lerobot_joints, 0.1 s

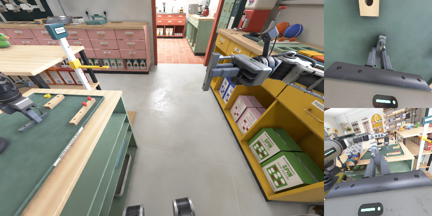R joints 62 76 -60 104 -9 63 -85, 406 -191 266, 2 100 -1, 100 -2 0, 15. L joints 87 51 -99 38 -82 82 -36, 525 526 19, 0 0 -100, -38 -93 0, 15. Torso joints 278. Base. Head -7 43. Camera 122 -10 406, 72 -9 -69, -12 -99 0
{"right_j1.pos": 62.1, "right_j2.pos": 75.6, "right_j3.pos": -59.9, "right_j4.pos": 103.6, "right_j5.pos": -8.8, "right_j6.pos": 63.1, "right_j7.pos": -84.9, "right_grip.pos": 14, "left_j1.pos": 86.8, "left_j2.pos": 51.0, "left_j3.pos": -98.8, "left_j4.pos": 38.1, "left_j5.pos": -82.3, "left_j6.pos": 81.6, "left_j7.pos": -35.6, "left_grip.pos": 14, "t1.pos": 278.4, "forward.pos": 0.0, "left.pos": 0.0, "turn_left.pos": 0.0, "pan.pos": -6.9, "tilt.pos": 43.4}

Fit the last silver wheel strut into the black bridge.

{"right_j1.pos": 62.2, "right_j2.pos": 70.3, "right_j3.pos": -60.8, "right_j4.pos": 99.7, "right_j5.pos": -11.4, "right_j6.pos": 62.3, "right_j7.pos": -85.0, "right_grip.pos": 0, "left_j1.pos": 86.8, "left_j2.pos": 50.8, "left_j3.pos": -98.7, "left_j4.pos": 37.9, "left_j5.pos": -82.3, "left_j6.pos": 81.6, "left_j7.pos": -35.7, "left_grip.pos": 0, "t1.pos": 278.4, "forward.pos": 0.0, "left.pos": 0.0, "turn_left.pos": 0.0, "pan.pos": -6.9, "tilt.pos": 43.4}
